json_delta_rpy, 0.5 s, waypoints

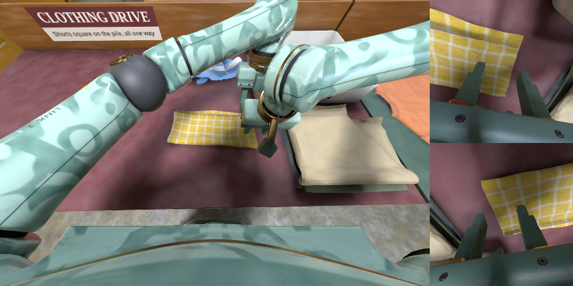R 417 -113 69, 24 1 -97, 4 100 2, 40. L 504 -110 66, -22 3 -98, -4 -100 -2, 43. Base. Head 0 62. Camera 199 0 404, 47 0 -88, 0 -100 0

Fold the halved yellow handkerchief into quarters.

{"right": {"position": {"x": -3.8, "y": -3.9, "z": -51.7}, "rotation": {"roll": 0.0, "pitch": -0.4, "yaw": 1.3}}, "left": {"position": {"x": -6.1, "y": -4.7, "z": -50.9}, "rotation": {"roll": 0.1, "pitch": 0.1, "yaw": 1.5}}}
